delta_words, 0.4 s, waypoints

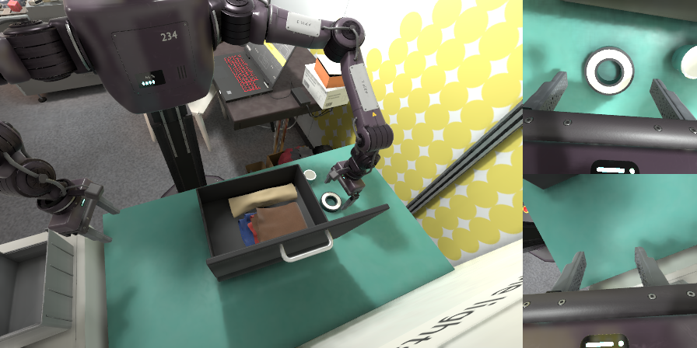R -330 587 253, 28 96 2, 6 0 -100, 62. L 313 775 473, -13 99 -5, -36 0 93, 107. Base. Camera 848, 5 82 58, 100 -6 0

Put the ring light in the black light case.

R right 0 tipaway 0 L left 1 down 32 tipaway 0 close 3 B500500500
